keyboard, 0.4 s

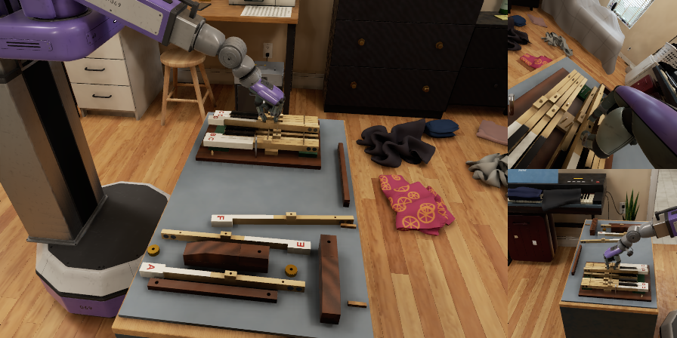R 51 563 985, -2 100 3, 99 3 -12, 2, tips 15 31 121, 15 64 122, 7 32 70, -8 28 64, -17 31 57. Base. Camera 663, 0 61 79, 100 0 0

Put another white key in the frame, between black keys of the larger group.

> a1 f10 l2 x2
